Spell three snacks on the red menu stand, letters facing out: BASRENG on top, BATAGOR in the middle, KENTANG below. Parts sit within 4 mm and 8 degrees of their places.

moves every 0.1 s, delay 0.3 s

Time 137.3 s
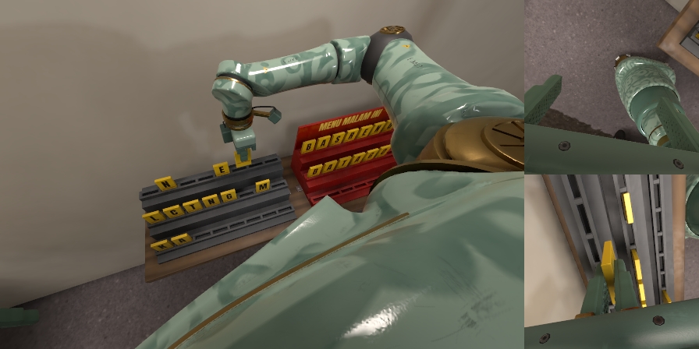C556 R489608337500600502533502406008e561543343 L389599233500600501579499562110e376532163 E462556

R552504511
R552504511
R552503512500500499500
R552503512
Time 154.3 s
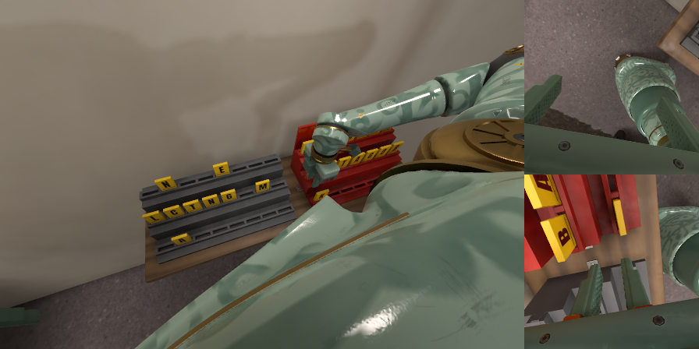C556 R532630330502600500534499406023e594542327 L389599233500600501579500562110e376532163 E462556

R449485506501500501500
R449484506
R449484506
R449484506
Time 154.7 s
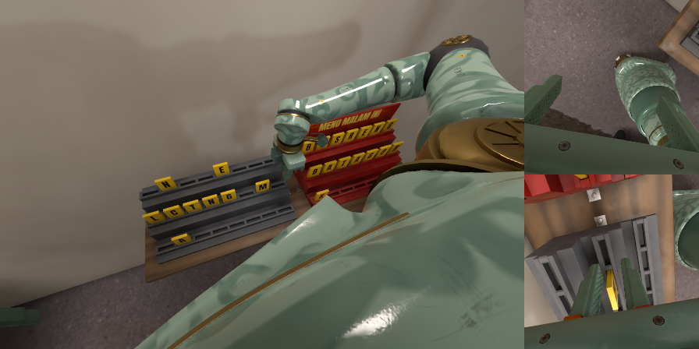C556 R509624333502600500533500406023e574543339 L389599233500600501579500562110e376532163 E462556

R449485506
R450486506500499501500
R452490506
R459500505
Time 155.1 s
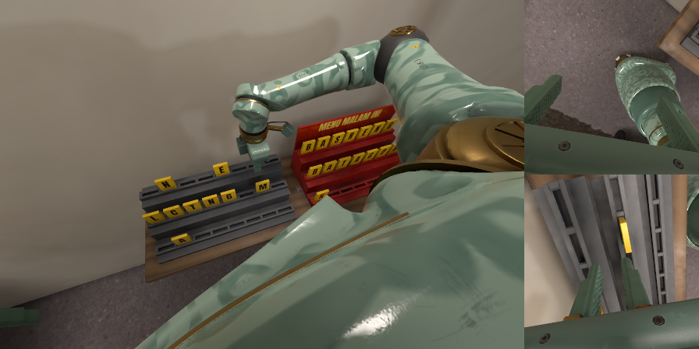C556 R486617336501600501533501406023e553543344 L389599233500600501579500562110e376532163 E462556

R470513503
R484527502
R495532501
R501528500
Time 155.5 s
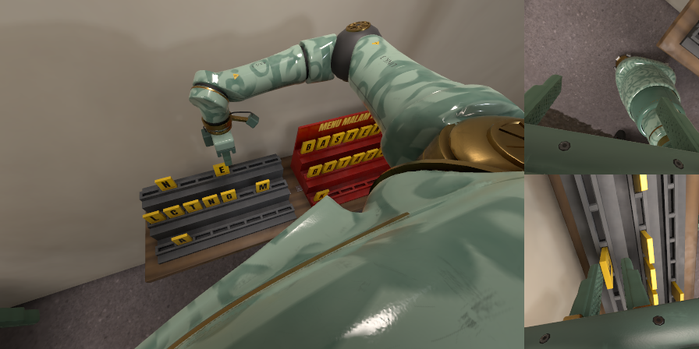C556 R469614338501600501534501406023e539542345 L389599233500600501579500562110e376532163 E462556

R502519500
hold
hold
R501500500
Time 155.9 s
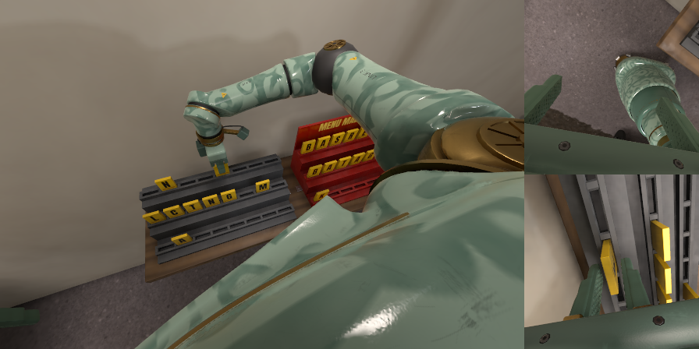C556 R464627339501600501534501406023e533550343 L389599233500600501579500562110e376532163 E462556

hold
hold
R500500500500500500477
hold
hold
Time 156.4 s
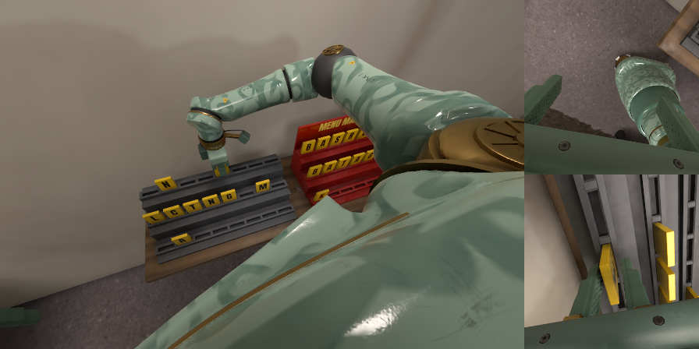C556 R464628339501600502534501406023e533550343 L389599233500600501579500562110e376532163 E462556

hold
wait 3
R501499499
hold
R500497500
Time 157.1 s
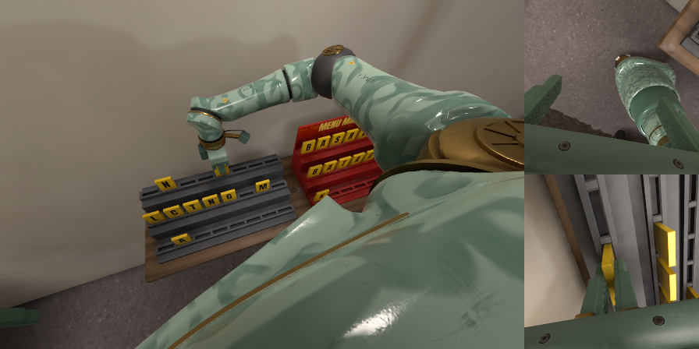C556 R464628339500600502534502406008e533551343 L389599233500600501579500562110e376532163 E462556

R500494501
R500489501
R500483500
R501472498
R502462495
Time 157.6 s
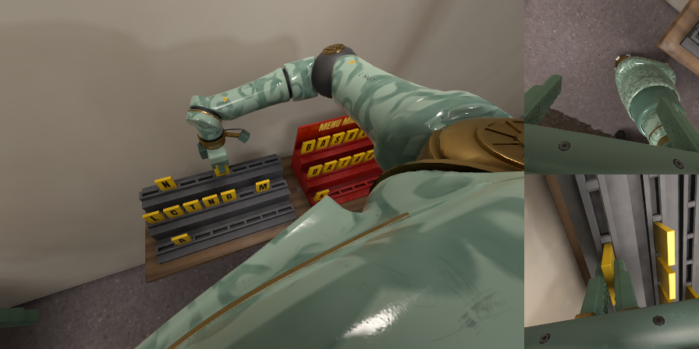C556 R464626339501600502534501406008e533549343 L389599233500600501579500562110e376532163 E462556

R507464490
R515473485
R528487486
R542500490
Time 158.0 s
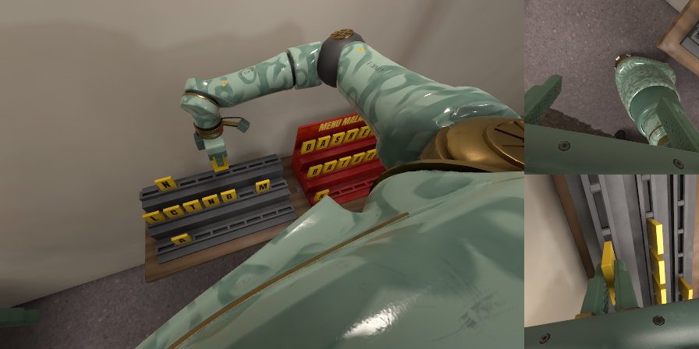C556 R465613338500600502534502406008e536541345 L389599233500600501579500562110e376532163 E462556

R550509493
R553513495
R554514495
R554514495
